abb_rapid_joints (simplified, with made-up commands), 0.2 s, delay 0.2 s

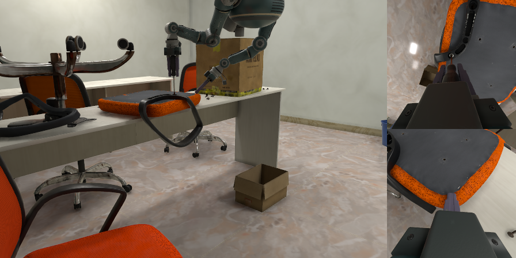R joints 6 -12 -43 56 1 -24 -8, 304 131 832, 46 53 -71, 76 -65 0, 0. L joints 33 -16 64 109 -38 -108 52, 242 351 951, 0 -2 -100, 84 55 -1, 30. Torso joints 705. Camera -1031 1351 1075, 72 -64 -25, -67 -74 -1
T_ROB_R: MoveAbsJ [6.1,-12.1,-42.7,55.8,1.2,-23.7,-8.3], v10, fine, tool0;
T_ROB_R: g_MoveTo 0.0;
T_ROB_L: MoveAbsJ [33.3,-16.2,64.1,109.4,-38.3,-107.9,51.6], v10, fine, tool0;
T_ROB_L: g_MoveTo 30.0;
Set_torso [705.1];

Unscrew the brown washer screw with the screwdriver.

T_ROB_R: MoveAbsJ [7.7,-13.8,-42.1,50.5,0.6,-21.7,-8.0], v150, fine, tool0;
T_ROB_L: MoveAbsJ [34.7,-16.8,65.6,109.8,-40.1,-106.3,106.4], v30, fine, tool0;
T_ROB_L: g_MoveTo 0.3;
